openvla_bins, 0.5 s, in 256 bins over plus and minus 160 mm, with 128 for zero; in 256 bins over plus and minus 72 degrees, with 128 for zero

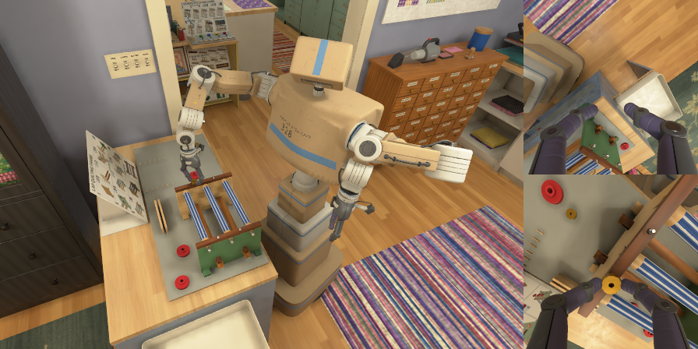R -284 24 1291, -3 73 69, 86 37 -36, 22, tips 0 -19 146, 0 20 146. L 223 181 980, -16 79 59, -17 57 -80, 34, tips 0 26 146, 0 -25 147. Base. Camera 1116, 3 -73 -69

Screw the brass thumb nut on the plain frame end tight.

128 128 128 125 204 200 14 128 127 129 128 127 127 128 128 128 128 128 128 70 128 128 128 128 128 128 128 128 128
